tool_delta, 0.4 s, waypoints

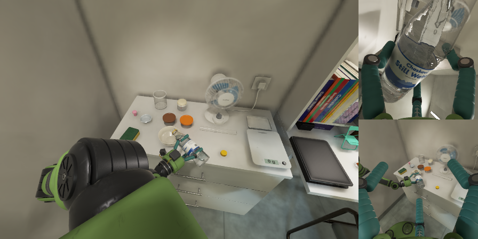R 308 210 79, -49 7 87, 80 -36 48, 102. L 62 576 412, 73 0 68, -53 -63 57, 85. Camera 662, 0 71 71, 100 0 0

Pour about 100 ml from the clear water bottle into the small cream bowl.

R500500500 L493506500500500492495
